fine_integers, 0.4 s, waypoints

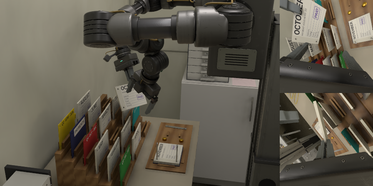R 452 -113 277, -38 33 -86, 76 -42 -50, 5. L 392 35 267, 37 -33 -87, -74 47 -49, 110. Base. Camera 101 1290 830, 21 -90 -38, -98 -22 0
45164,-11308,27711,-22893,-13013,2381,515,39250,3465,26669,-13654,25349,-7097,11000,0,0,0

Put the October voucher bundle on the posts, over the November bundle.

46714,-6853,29211,-22442,-9492,3094,0,44236,4088,30669,-10148,25583,-9523,11000,1,0,-5
